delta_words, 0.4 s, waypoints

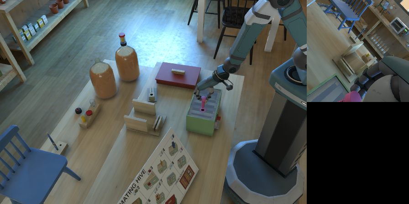R 175 1037 955, 0 100 0, -99 0 10, 19, tips 15 30 124, 21 64 125, 4 63 125. Base. Camera 2065, -6 74 67, 100 8 0

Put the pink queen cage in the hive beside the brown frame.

R down 4 tipaway 0 close 15t500509498i500494498m500495498 B500500500
